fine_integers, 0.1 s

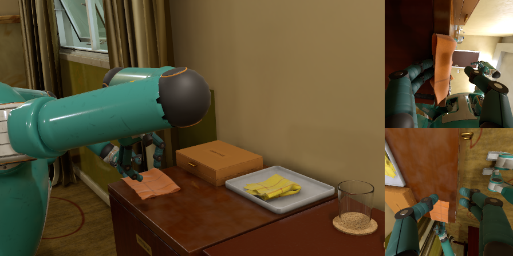R 368 -123 154, 25 17 -95, -97 -1 -26, 40, tips 0 -29 146, 12 28 147, -12 28 147. L 494 245 4, 9 -99 -9, 1 -9 100, 60, tips 0 39 146, 12 -38 147, -12 -38 147. Base. Camera -34 -1065 520, 48 84 -26, 86 -51 -7
36819,-12297,15389,-20412,19699,-918,3977,0,-2890,14563,1151,2801,14673,-1152,2794,14689,49420,24477,434,16571,742,704,6011,0,3916,14576,1152,-3812,14690,-1152,-3799,14651,0,0,0

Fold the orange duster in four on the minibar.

36837,-12310,15375,-20411,19699,-918,3991,0,-2900,14560,1151,2811,14667,-1152,2804,14683,49419,24477,1034,16569,741,698,6050,0,3942,14578,1152,-3842,14693,-1151,-3806,14645,6,-18,0
